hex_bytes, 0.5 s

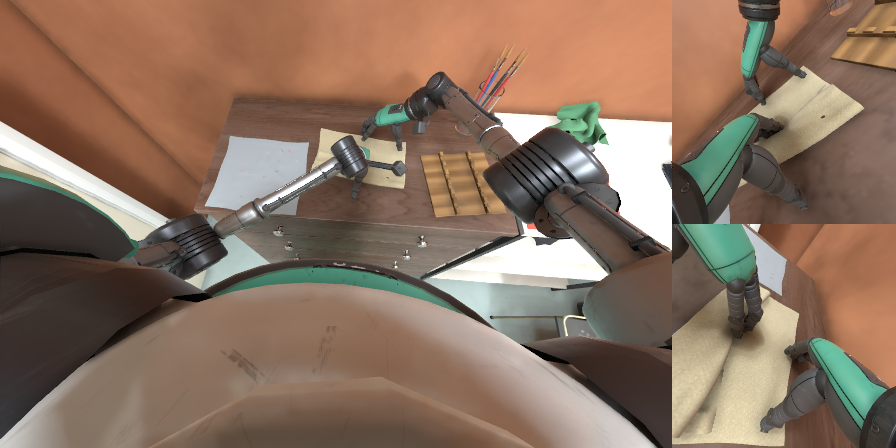R 142 554 508, 1 100 2, -92 0 39, 96, tips 15 -12 123, 21 106 124, 4 107 125, -13 107 122, -28 104 102. L 62 551 373, -1 100 -5, -23 -5 -97, 96, tips 15 12 123, 21 -106 124, 4 -107 125, -12 -107 122, -27 -101 104. Base. Head 9 66. Camera 720, 0 92 38, 100 0 0

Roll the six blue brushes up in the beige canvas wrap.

8008008008008008000008008008008008008008008008008008008008008008007FC84D8038008008000008008008008008008007FF80C802800800800800800800800800800800800
